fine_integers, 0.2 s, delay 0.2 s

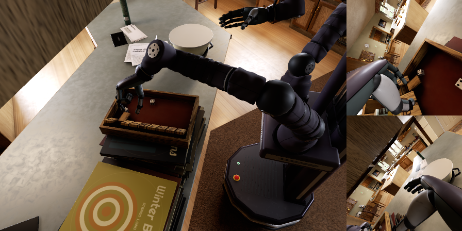R 412 -84 421, 66 73 -14, 71 -68 -17, 114, tips 15 -24 137, 21 109 141, 4 109 141, -13 110 136, -28 111 118. L 717 350 279, 2 45 -89, -100 -6 -5, 24, tips 15 -14 140, 15 -70 141, 7 -35 79, -9 -32 70, -22 -32 62. Camera 359 826 895, 23 -60 -76, -95 -29 -6
41224,-8403,42097,-18840,-6505,-15096,11420,1511,-2437,13742,2105,10921,14064,394,10946,14055,-1255,10998,13595,-2808,11107,11815,71655,35018,27880,-20150,18794,4222,2355,1492,-1393,13986,1513,-6977,14094,670,-3519,7940,-905,-3180,6974,-2212,-3196,6202

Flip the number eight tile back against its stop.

41226,-8400,42102,-18830,-6513,-15101,11420,1511,-2436,13742,2106,10920,14064,394,10946,14055,-1255,10998,13595,-2808,11107,11815,75059,33820,26258,-20214,18899,4043,2350,1504,-1385,13986,1516,-6984,14092,671,-3521,7953,-907,-3177,6987,-2213,-3200,6180
